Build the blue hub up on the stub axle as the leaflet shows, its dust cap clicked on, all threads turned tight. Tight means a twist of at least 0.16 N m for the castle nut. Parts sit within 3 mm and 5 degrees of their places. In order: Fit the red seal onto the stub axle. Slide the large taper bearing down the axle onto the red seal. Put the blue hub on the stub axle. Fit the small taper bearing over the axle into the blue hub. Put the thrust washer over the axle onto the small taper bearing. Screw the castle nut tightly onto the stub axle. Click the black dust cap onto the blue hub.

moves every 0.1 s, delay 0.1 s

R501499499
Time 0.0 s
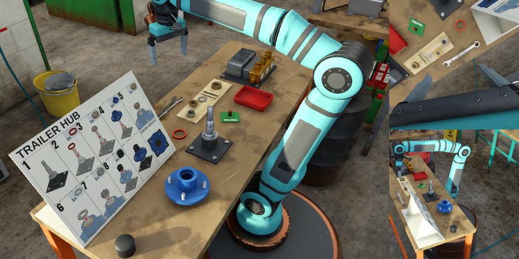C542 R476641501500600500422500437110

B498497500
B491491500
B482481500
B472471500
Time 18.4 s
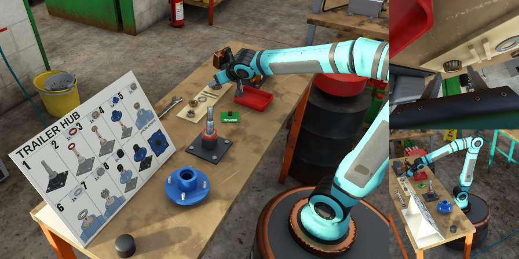C542 R518692543456569557421500439060

hold
hold
R501499499500500500460
R501499499500500500460
R501499499500500500460
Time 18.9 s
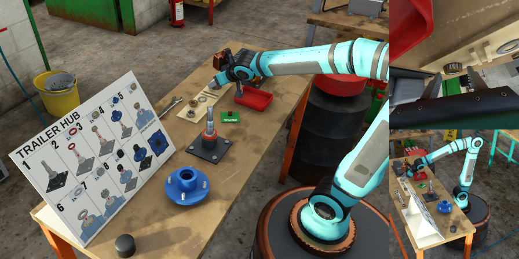C542 R518692543456569557421500439050

R501499500500500500460
R501499500500500500490
R501499500500500500490
R500499499500500500490
hold
hold
hold
R501499500
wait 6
R501499500
hold
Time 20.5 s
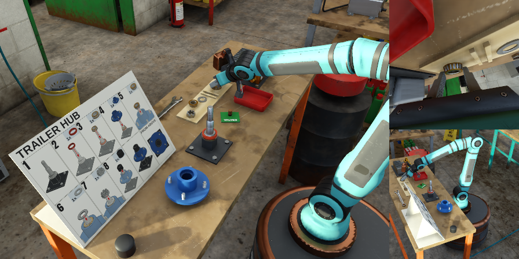C542 R518692543456569557421500439042

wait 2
R500482496500498500500
R499465491500496500500
R498450477500492501500
R496447462500488501500
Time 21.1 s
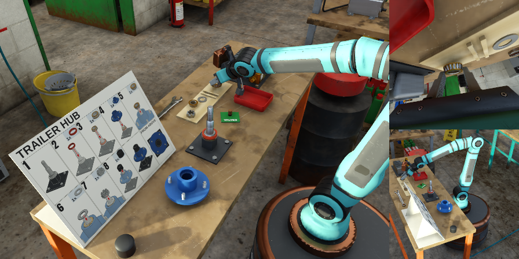C542 R518683539454570555424500435042

R494453447500485501500
R492459437500483500500
R491465432500482500500
R491467429500482500500
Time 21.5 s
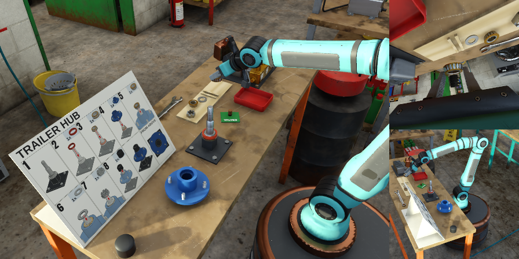C542 R516671523446569548434501425042

R491468429499482500500
R491469428499482500500
R491469428499482500500
R491469427500482501500
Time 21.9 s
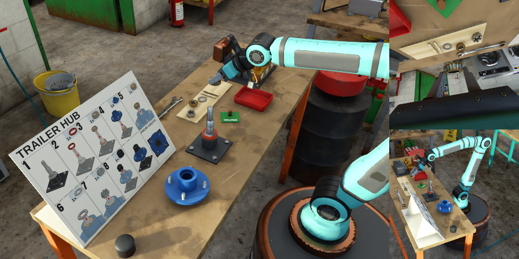C542 R513662501438570536450501414042

R492469427500482501500
R492468427499482501500
R492468428499482500500
R492470428499482500500
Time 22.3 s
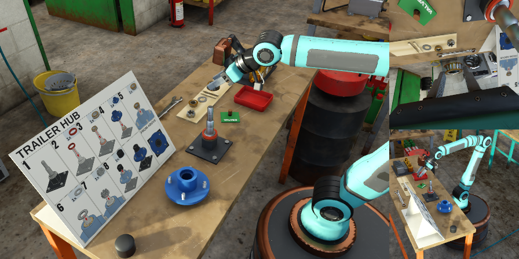C542 R511651476432569523469500405042

R492477432500482500500
R493485437499483500500
R494495447499485500500
R495502458499488500500
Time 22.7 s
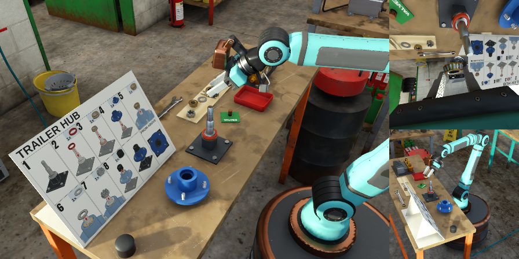C542 R509646459429569512484500401042

R497505472
hold
hold
hold
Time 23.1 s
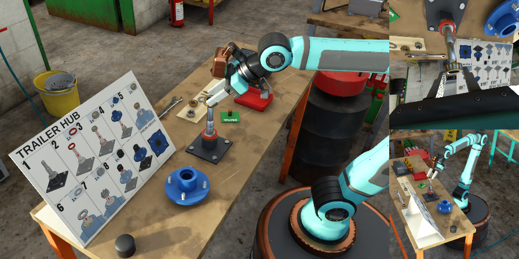C542 R509648452428570507491500400042

hold
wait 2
R500510499
R500522499
R500534499
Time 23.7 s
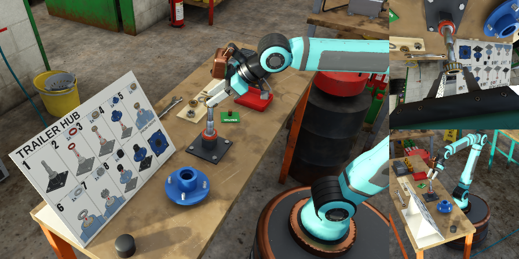C542 R509652452428570507491500400042

R501538499
R501535499
R501530500
R500526500
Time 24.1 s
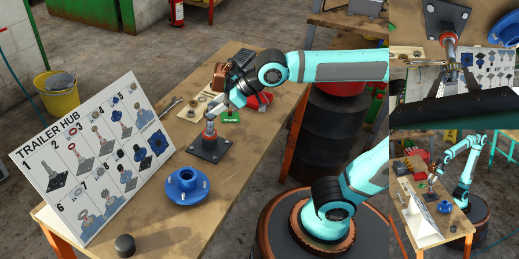C542 R509663452428569507491500400042

R500526500
R500530499
R501534499
R501537500
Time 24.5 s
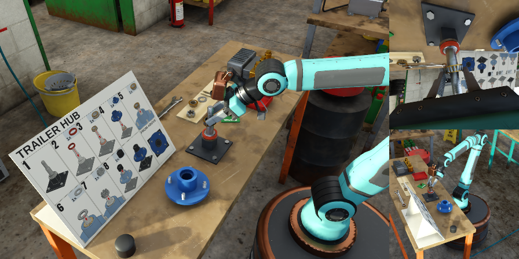C542 R510670452428569507491500400040

R498537500
R496520500500500499490
R500508499500500500468
R499499500
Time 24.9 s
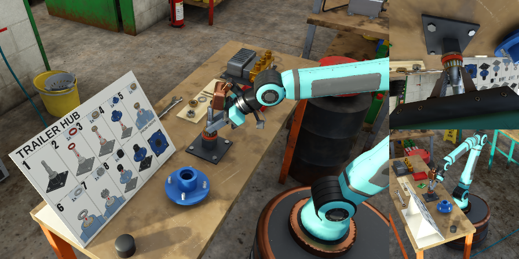C542 R509675452427568507491500400025

hold
hold
hold
hold
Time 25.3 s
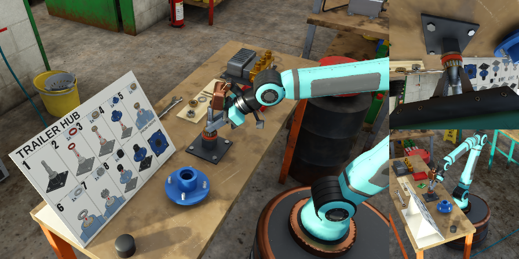C542 R509675452428569506491500400025

R500499500500500500500
hold
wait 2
R501499500500501500536
hold
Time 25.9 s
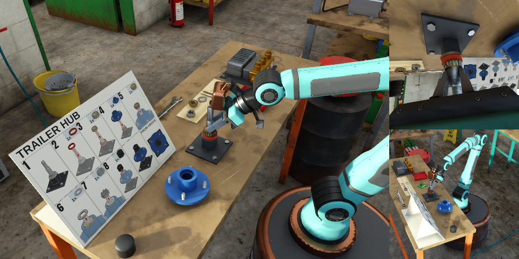C542 R508675452428569506492500400025

hold
R500499499500500500500
hold
hold
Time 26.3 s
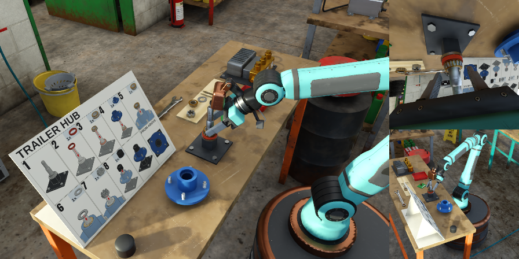C542 R508675452428569506491500400061

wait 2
R503498500
R513490499500501500500
R525480497500501500517
R536468489500501499500
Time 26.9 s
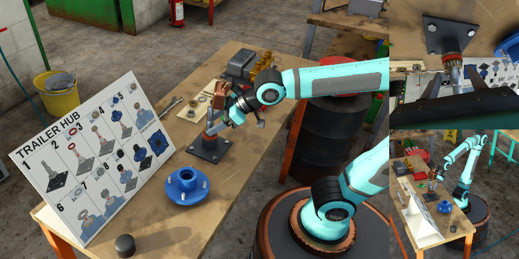C542 R513672452428569507490500400078

R538463480
R525467466500500497500
R508476455500499496500
R487487447499499495500
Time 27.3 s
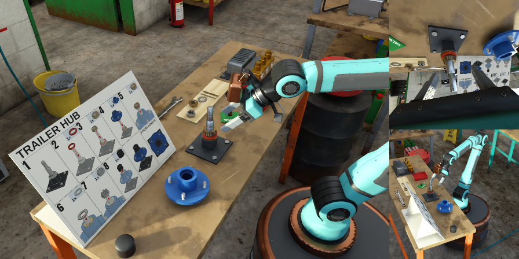C542 R521663444429571507490500400078

R474496443499499495500
R465502441499500495500
R462504440499500495500
R461505440499500495500
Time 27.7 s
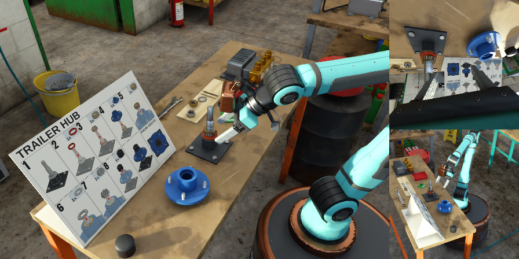C542 R512662427433574507490500400078

R462505441499499495500
R462509445499499495500
R462513450499499495500
R467518463
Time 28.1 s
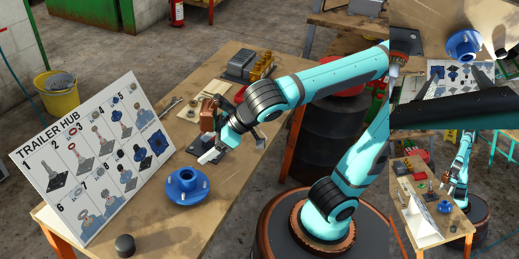C542 R500665409438578506491500400078

R474520477
R485516489500499499500
hold
hold
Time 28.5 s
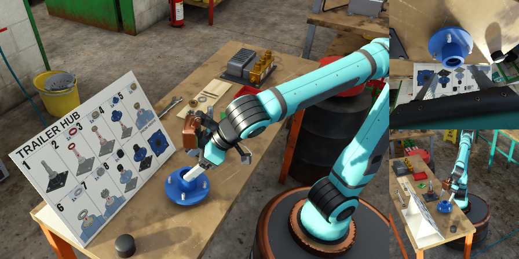C542 R493671403440580505492500400078

R500500500
hold
hold
R499508500
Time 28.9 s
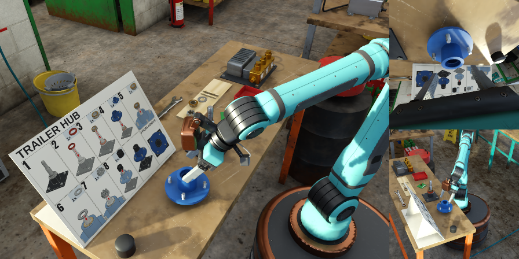C542 R493671403440580505492500400078

R497516501
R495522501
R496522501
R498518500
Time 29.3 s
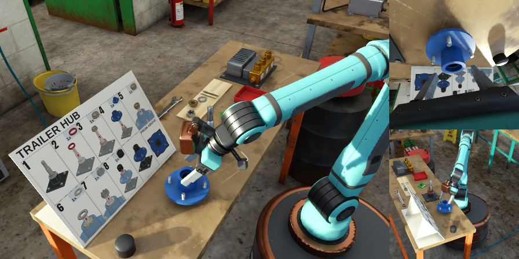C542 R492676404440580505492500400078

R500514499
R500509499
hold
hold
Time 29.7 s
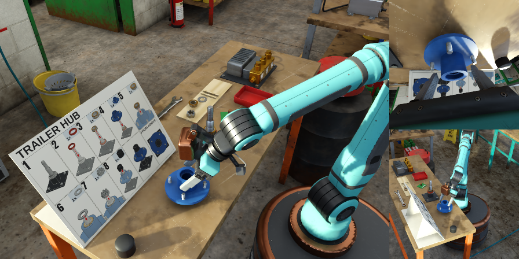C542 R491681404440580505492500400078

hold
R502499500500500500460
R502499500500500500460
R501499500500500500460
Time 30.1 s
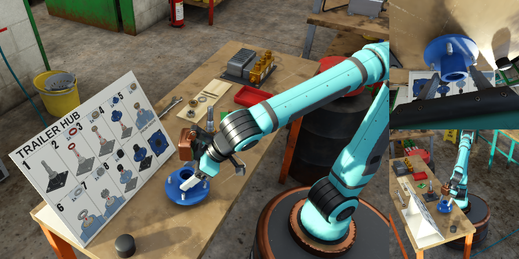C542 R491681404440580505492500400057

R501499500500500500490
R501499500500500500490
R501499500500500500490
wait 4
R502481501500499500500
R503463504500497500500
R506443513500494500500
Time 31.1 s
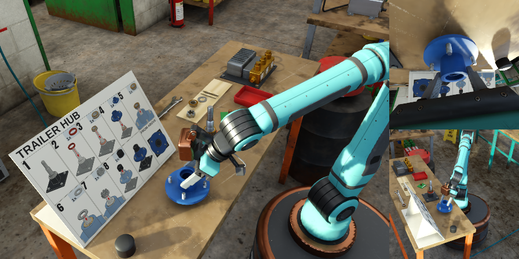C542 R491677404441581504493500400058

R511431522500492502500
R517426534500490502500
R519429541500489502500
R520433546500488502500
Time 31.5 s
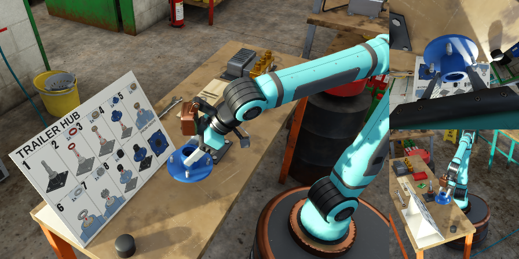C542 R495656414441581498504500400058

R520437548500487502500
R520439549500487502500
R520439549500488502500
R521442550500488502500
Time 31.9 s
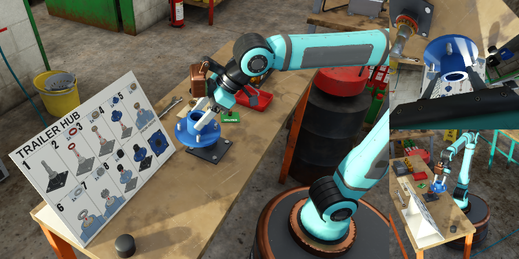C542 R500641428441580490517500401058

R521448551500488502500
R520463549501489501500
R518479546501491501500
R515496540501493501500
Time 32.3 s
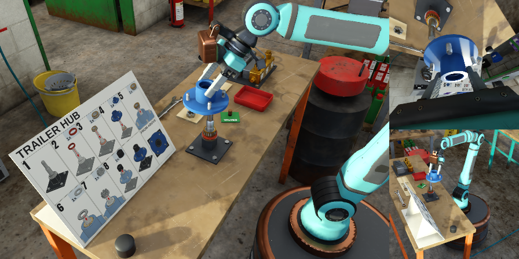C542 R506629445443580482530500405058

R513505532
R509505521
R506501511500499501500
hold
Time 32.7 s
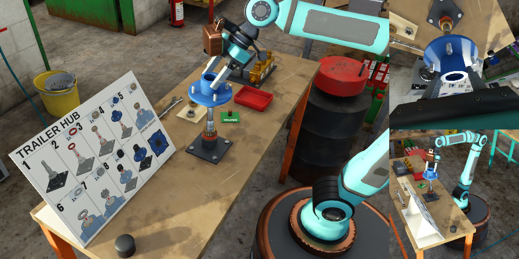C542 R508632452443580481533500405058

R503496501
hold
hold
hold
R502505499500500500500
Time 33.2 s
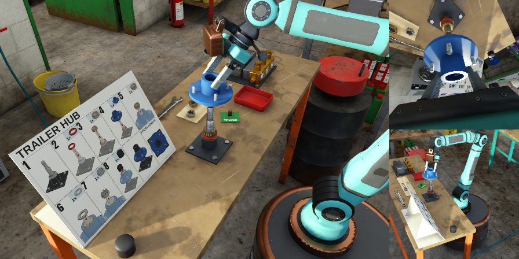C542 R509632452443580480533500406058

R502517499500500499500
R502532499
R502540500500500499500
R503542500
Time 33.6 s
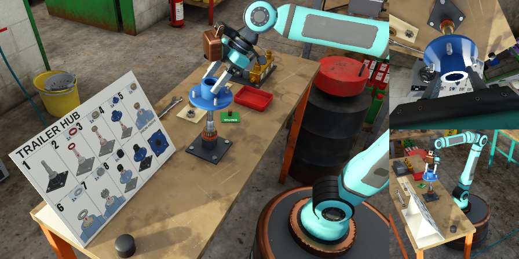C542 R508641452444581481533500406058

R503540500
R503536499
R503533499
R502528500
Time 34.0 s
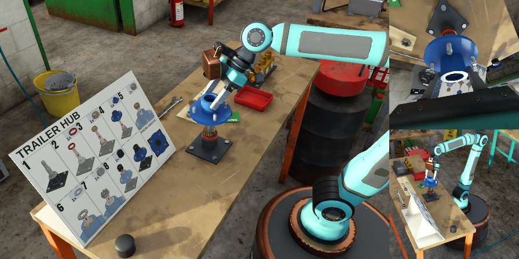C542 R508655452445581481533500406058

R503524500
R502520500
R502516500
R502509500
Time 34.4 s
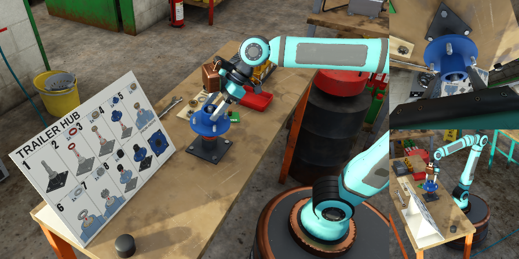C542 R508663452445581481533500406058

hold
R503497500
hold
hold
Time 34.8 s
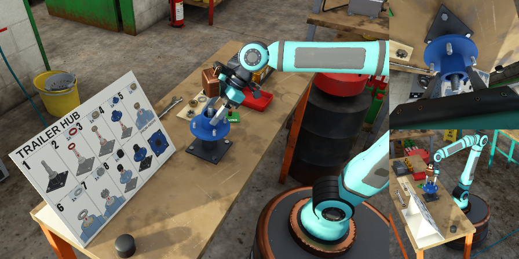C542 R508665452445581481533500406058

R501500499500500500520
hold
hold
hold
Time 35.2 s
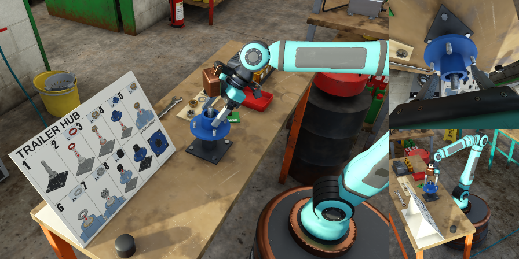C542 R509665452445581481533500406078

hold
hold
hold
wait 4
R512490503
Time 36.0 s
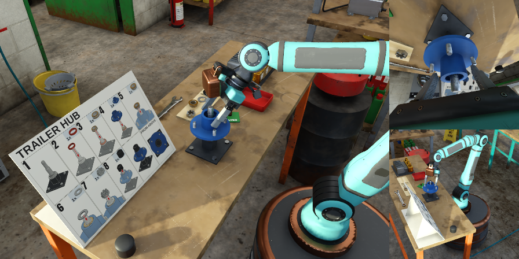C542 R509666452445581481533500406078

R524479509500502500500
R536468519500505500500
R539465529500509500500
R528474541500515500500
